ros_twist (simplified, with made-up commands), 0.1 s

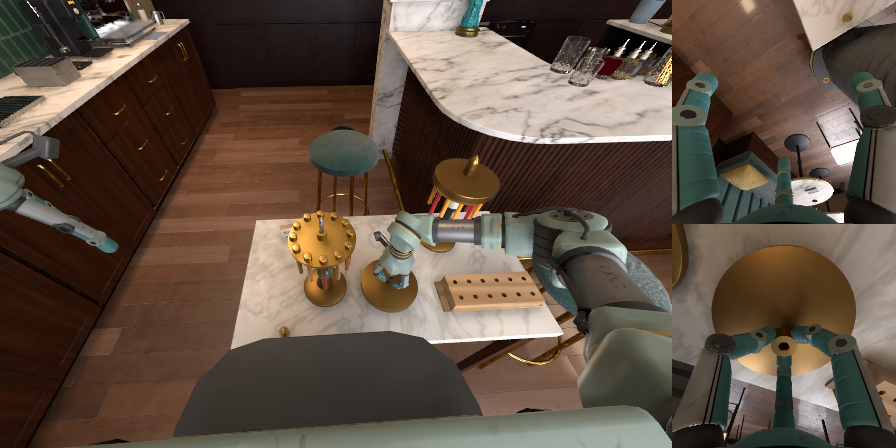R 463 -195 61, 0 0 -100, -2 -100 0, 21, tips 0 -19 145, 16 8 146, -16 9 146. L 334 400 460, 0 0 -100, 0 -100 0, 142, tips 0 82 147, 71 -41 147, -71 -41 147. Base. Camera 103 -3 759, 64 -4 -76, -6 -100 0

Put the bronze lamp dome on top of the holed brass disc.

right_twist: {linear: {x: -0.008, y: 0.009, z: 0.252}, angular: {x: 0.00, y: 0.00, z: 0.00}}
right_gripper: {position: 0.005}
right_thumb: {thumb_x: 0.000, thumb_y: 0.000, thumb_z: 0.000}
right_index: {index_x: 0.000, index_y: 0.000, index_z: 0.000}
right_middle: {middle_x: 0.000, middle_y: 0.000, middle_z: 0.000}
left_twist: {linear: {x: 0.000, y: 0.000, z: 0.000}, angular: {x: 0.00, y: 0.00, z: 0.00}}
left_gripper: {position: 0.142}
left_thumb: {thumb_x: 0.000, thumb_y: 0.000, thumb_z: 0.000}
left_index: {index_x: 0.000, index_y: 0.000, index_z: 0.000}
left_middle: {middle_x: 0.000, middle_y: 0.000, middle_z: 0.000}
cmd_vel: {linear: {x: 0.000, y: 0.000}, angular: {z: 0.00}}
